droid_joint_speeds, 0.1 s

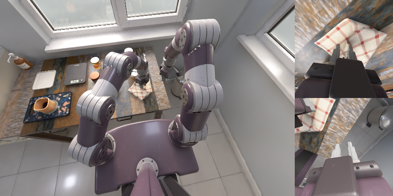R joints 4 24 21 100 -1 33 -46, 448 -223 872, 1 -1 -100, 68 -74 2, 26. L joints -32 51 18 71 0 41 -105, 473 -64 786, -1 1 -100, -68 73 1, 26. Torso joints 649. Base. Camera 5 -13 1504, 44 -8 -89, -18 -98 0

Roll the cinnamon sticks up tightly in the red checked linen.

[0.00, 0.01, 0.00, -0.01, 0.00, 0.00, 0.00, 0.72, -0.01, -0.02, -0.05, -0.04, 0.00, 0.10, 0.01, 0.73, 0.000, 0.000, 0.000, 0.00]
